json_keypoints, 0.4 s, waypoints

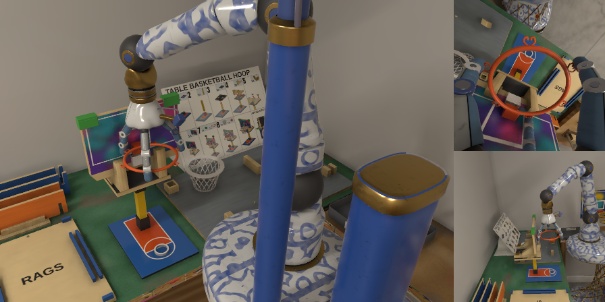R 355 195 1111, -4 -1 -100, -5 100 -1, 142, tips 0 -82 146, 72 39 146, -69 38 147. Base. Camera -461 493 1657, 72 -45 -53, -52 -85 1
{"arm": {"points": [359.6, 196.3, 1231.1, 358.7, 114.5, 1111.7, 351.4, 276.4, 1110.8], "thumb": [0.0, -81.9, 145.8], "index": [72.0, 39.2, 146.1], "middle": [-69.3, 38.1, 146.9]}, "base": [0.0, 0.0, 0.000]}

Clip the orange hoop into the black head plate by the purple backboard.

{"arm": {"points": [359.3, 196.7, 1221.5, 358.1, 120.4, 1102.0, 351.4, 271.2, 1101.2], "thumb": [1.0, -70.2, 149.6], "index": [61.2, 31.5, 150.1], "middle": [-58.7, 29.8, 150.6]}, "base": [0.2, 0.1, 0.000]}
